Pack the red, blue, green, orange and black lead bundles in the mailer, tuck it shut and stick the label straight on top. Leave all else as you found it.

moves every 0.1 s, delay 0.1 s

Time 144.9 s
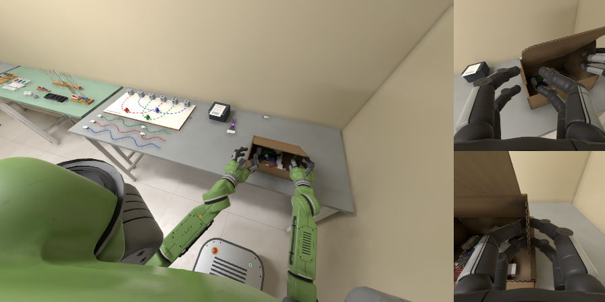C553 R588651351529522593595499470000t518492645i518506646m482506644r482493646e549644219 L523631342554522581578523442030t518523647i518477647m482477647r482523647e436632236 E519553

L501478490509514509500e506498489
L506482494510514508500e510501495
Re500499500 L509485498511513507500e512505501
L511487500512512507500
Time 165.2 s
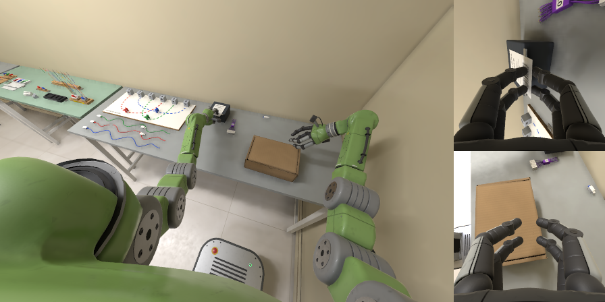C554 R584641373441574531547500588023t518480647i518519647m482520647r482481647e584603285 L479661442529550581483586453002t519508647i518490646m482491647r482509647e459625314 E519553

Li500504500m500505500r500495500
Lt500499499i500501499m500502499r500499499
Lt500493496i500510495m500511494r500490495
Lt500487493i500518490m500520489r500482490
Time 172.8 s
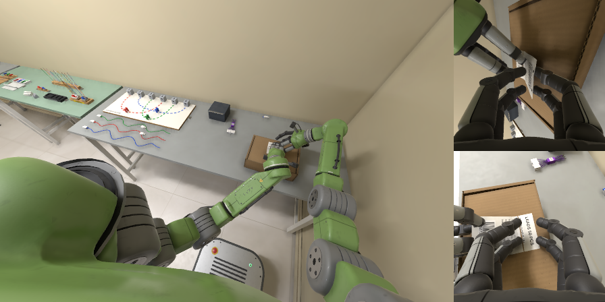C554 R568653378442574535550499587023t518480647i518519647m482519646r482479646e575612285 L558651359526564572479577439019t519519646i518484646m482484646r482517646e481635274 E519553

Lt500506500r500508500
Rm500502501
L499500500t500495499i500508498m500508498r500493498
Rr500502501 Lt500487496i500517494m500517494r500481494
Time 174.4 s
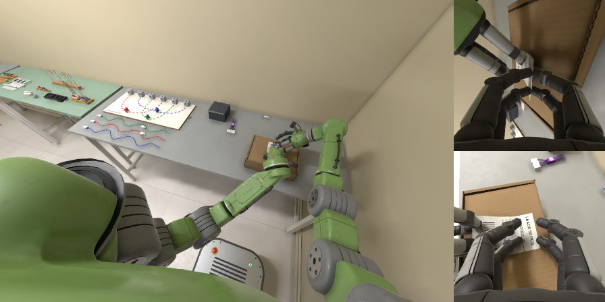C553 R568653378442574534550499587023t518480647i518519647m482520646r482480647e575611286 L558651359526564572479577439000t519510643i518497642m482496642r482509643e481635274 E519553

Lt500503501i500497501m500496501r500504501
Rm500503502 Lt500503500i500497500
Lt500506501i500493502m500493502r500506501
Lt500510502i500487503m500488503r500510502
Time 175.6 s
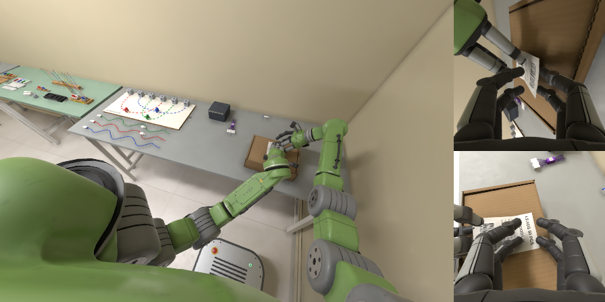C554 R568653378442574534550499587023t518480647i518519647m482520647r482479647e575612285 L558650358526564572479577440008t519516644i518492642m482491642r482513644e480635274 E519553

L497499495t500506503i500486505m500487505r500510503
L497498496t500512504i500479507m500480507r500516504
Lt500511504i500479506m500480506r500517504
Rr500502500 Lt500503501i500492502m500492502r500511501
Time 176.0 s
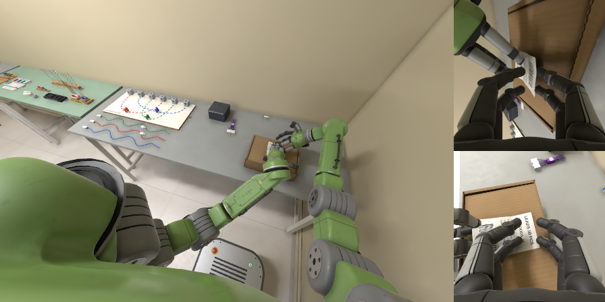C553 R568653378442574534550499586023t518480647i518519647m482520646r482479647e575611285 L558650357526564572479577440027t519522646i518480646m482479647r482522647e480636273 E519553

Lm500499500r500507500
Li500501500
Rr500503500 Lr500499500
Lr500495499
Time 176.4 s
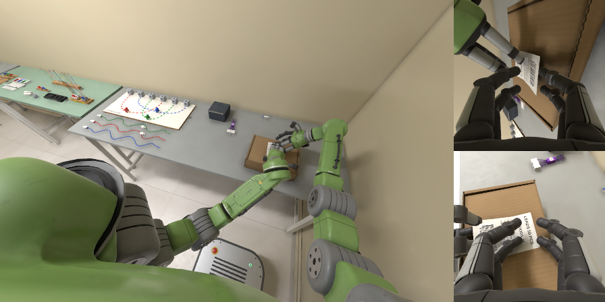C553 R568653378442574534550499586023t518480647i518519647m482521646r482479647e575612285 L557650357526564572479577440029t519522647i518478647m482477647r482528647e480636273 E519553

Lr500494499
R499509499 L499500500
L499500499
Rr500503500 L499500498
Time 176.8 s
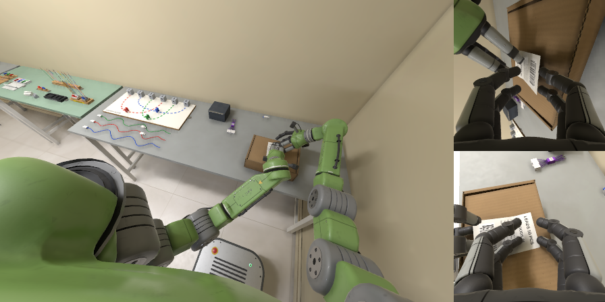C553 R568653378442574535550499586023t518480647i518519647m482521646r482479647e575612285 L557650357526564572479577439028t519522647i518478647m482478647r482523647e480636273 E519553

Rm500503502 L498500497
L498501497
L499501498
Rr500504500
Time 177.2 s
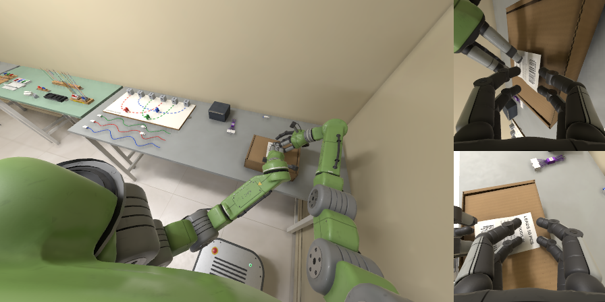C553 R568653378442574535550499586023t518480647i518519647m482520647r482479647e575611286 L557650355526564572479577439028t519522647i518478647m482478647r482523647e479636272 E519553

hold
hold
hold
Rr500504499
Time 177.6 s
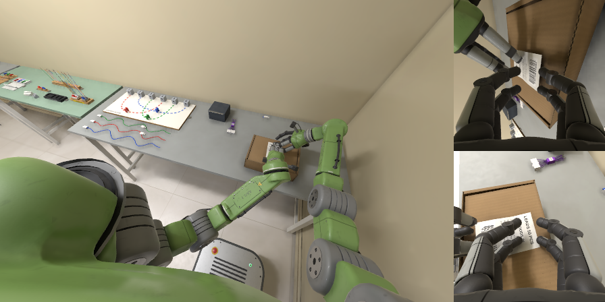C553 R568653378442574535550499586023t518480647i518519647m482520647r482479647e575611286 L557650355526564572479577439028t519522647i518478647m482478647r482523647e479636272 E519553

L499501501
hold
Rr500504499
hold
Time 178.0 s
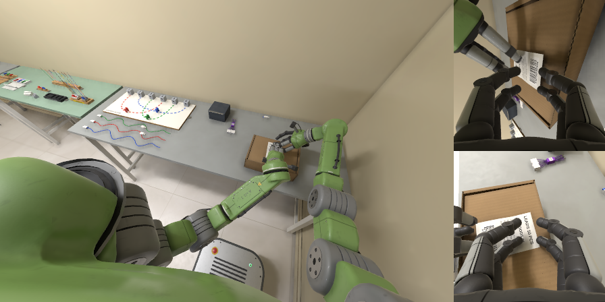C553 R568653378442574535550499586023t518480647i518519647m482520647r482480646e575612285 L557651355526564572479577439028t519522647i518478647m482478647r482523647e479636272 E519553

hold
R499502498 L497498494
R498496497 L493496486
R495490494r500500501 L486491479
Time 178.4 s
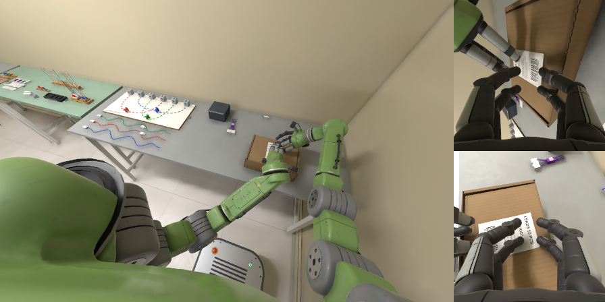C554 R568653377442574534550499587023t518480647i518519647m482521648r482483646e574612284 L555650352526564572479577439028t519522647i518478647m482478647r482523647e477636270 E519553

R492486489m500501500r500498501 L479486474t500503500i500497500m500498500r500502500
R489489482m500498499r500497501 L472482473m500497500r500503500
R488496479r500498500 L467480474
R490506482m500498499 L463479477
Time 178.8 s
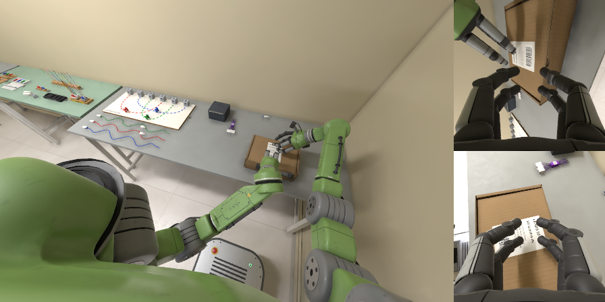C554 R564649370442574534550499586023t518480647i518519647m482522647r482481647e572615278 L544643341526564572479577440034t519525647i518475647m482475647r482525647e466637263 E519553

R494513487 L461479480
R497514493 L466482484
R499512497 L474486489
R500507499 L486492494
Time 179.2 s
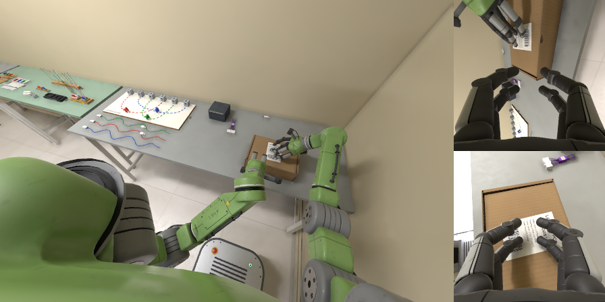C554 R563653367442574535550499587023t518480647i518519647m482520646r482480647e571618275 L530635334526564572479577439034t519525647i518475647m482475647r482525647e456636258 E519553

R499505498 L495498498
R498497499
R495491500
R487493504
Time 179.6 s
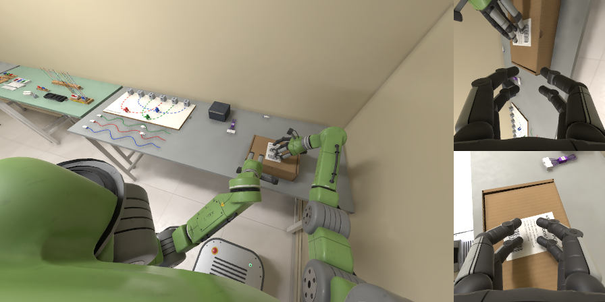C554 R561652367442574534550499587023t518480647i518519647m482521647r482480647e570617275 L529634333526564572479577439034t519525647i518475647m482475647r482525647e455636257 E519553

R482501506
R486507504 L499499498
R495510500
R500507499
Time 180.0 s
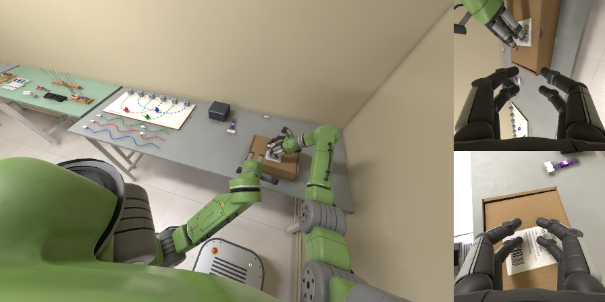C554 R557653370442574535550499587023t518480647i518519647m482520646r482480647e568618276 L529634333526564572479577439034t519525647i518475647m482475647r482525647e456636258 E519553

R500505498
R500497497
R501491494
R502493486
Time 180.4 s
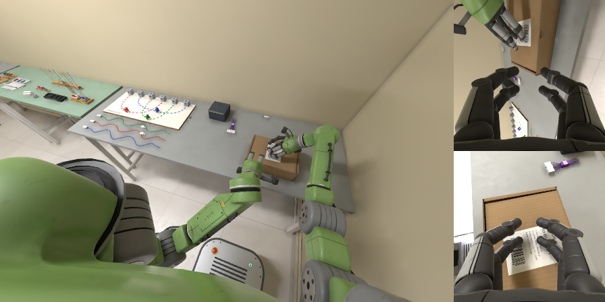C554 R557652368442574534550499587023t518480647i518519647m482520647r482480647e568618275 L529634333526564572479576439034t519525647i518475647m482475647r482525647e455636257 E519553

R503501479
R502507485
R500510494
R500508499
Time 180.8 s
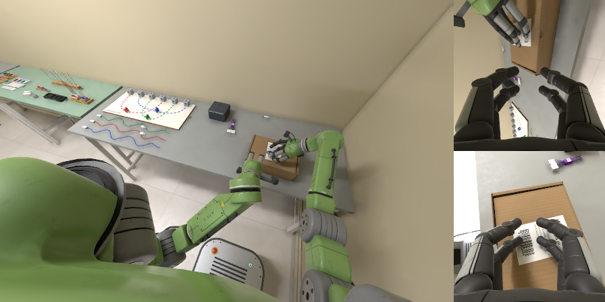C553 R558654363442574535550499587023t518480647i518519647m482520646r482480647e567621271 L529634333526564572479577439034t519525647i518475647m482475647r482525647e455636258 E519553

R499504500
R499497499
R500488499
R501480498500501500500
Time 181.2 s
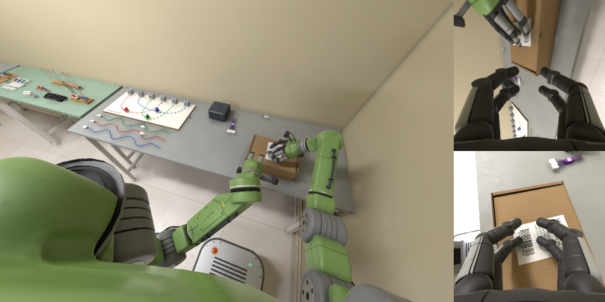C554 R558652363442574534550499587023t518480647i518519647m482520647r482480647e567619270 L529634333526564572479576439034t519525647i518475647m482475647r482525647e455636258 E519553

R503477494500502500500t500498500i500503500m500502500r500498500
R510474485500505500500t500494500i500506500m500505500r500495500
R519470476500509500500r500495500e502500482
R524467471500512501500
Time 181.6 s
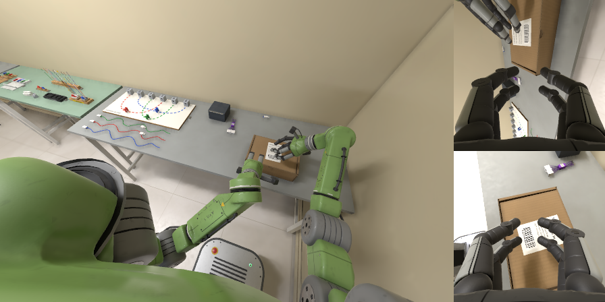C554 R563640357445574539557499582032t518475647i518524647m482524647r482476647e568618265 L529634333526564572479577439034t519525647i518475647m482475647r482525647e455636257 E519553

R526466469499513501500
R526467469499512500500
R524469471500511500500
R519474476500510500500
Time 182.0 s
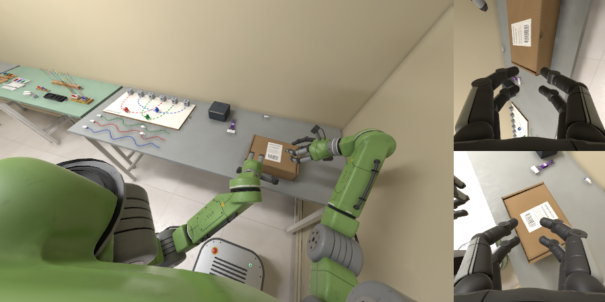C554 R574626345453574549572499570035t518474647i518525647m482525647r482475647e568615256 L529634333526564572479577439034t519525647i518475647m482475647r482525647e455636258 E519553

R515480481499508500500
R508489490
R502496497
hold
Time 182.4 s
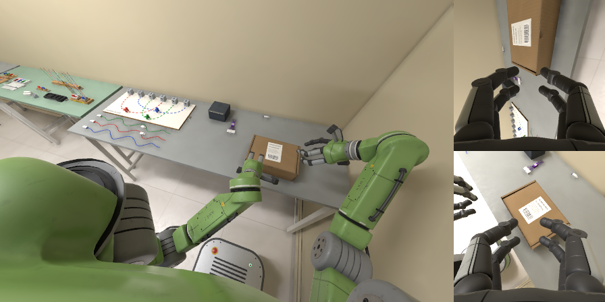C554 R579621340457574552577500564035t518474647i518525647m482525647r482475647e568613253 L529634334526564572479577439034t519525647i518475647m482475647r482525647e456636258 E519553

hold
hold
hold
L499499498
L499499498
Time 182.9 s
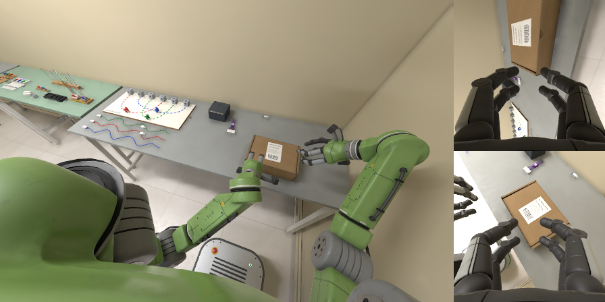C554 R579621340457574551576500565035t518474647i518525647m482525647r482475647e568613253 L529634333526564572479577439034t519525647i518475647m482475647r482525647e455636258 E519553

L499499498
hold
hold
hold
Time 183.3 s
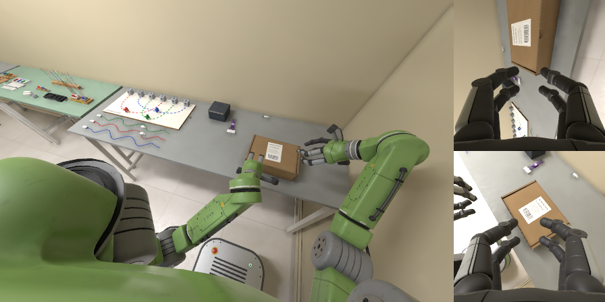C554 R579621340457574551576500565035t518474647i518525647m482525647r482475647e568613253 L529634333526564572479577439034t519525647i518475647m482475647r482525647e455636258 E519553

hold
hold
hold
hold
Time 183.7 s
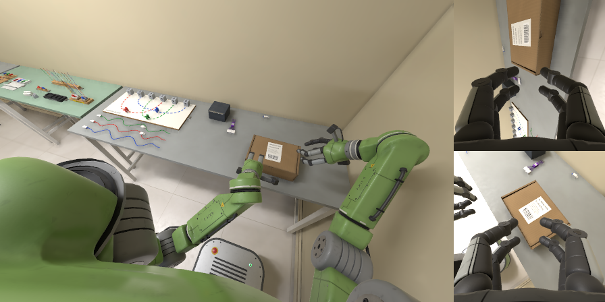C554 R579621340457574551576500565035t518474647i518525647m482525647r482475647e568613253 L529634333526564572479577439034t519525647i518475647m482475647r482525647e455636258 E519553

hold
hold
hold
hold
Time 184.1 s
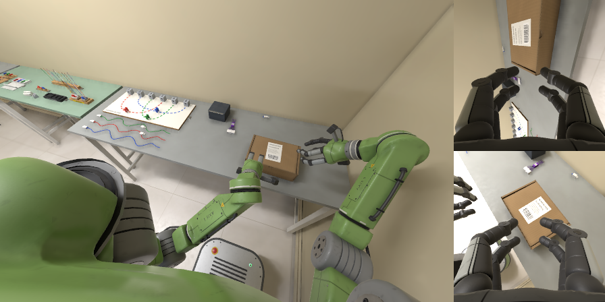C554 R579621340457574551576500565035t518474647i518525647m482525647r482475647e568613253 L529634333526564572479577439034t519525647i518475647m482475647r482525647e455636258 E519553

done
